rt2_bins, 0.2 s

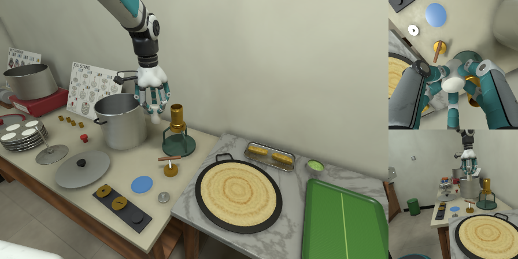R 660 -19 1044, 0 0 -100, 97 -24 0, 31, tips 0 -23 146, 24 -8 146, 14 20 146, -14 19 147, -25 -8 146. Base. Camera 104 -274 1383, 79 16 -59, 20 -98 0

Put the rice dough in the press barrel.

0 160 117 143 128 128 156 229 128 128 128 128 128 128 128 128 128 128 128 128 128 128 128 128 128 128
